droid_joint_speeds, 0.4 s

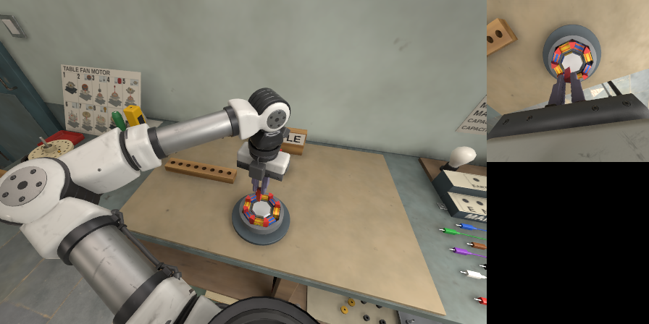R joints -76 102 72 128 70 97 -44, 590 60 150, 0 1 -100, -19 -98 -1, 12. Torso joints 605. Base. Head 14 43. Camera 251 20 552, 71 18 -68, 24 -97 0

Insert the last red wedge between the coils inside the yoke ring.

[0.20, -0.04, 0.05, 0.21, 0.05, -0.10, 0.00, 1.00, 0.002, 0.000, 0.000, 0.000, 0.00, 0.00]
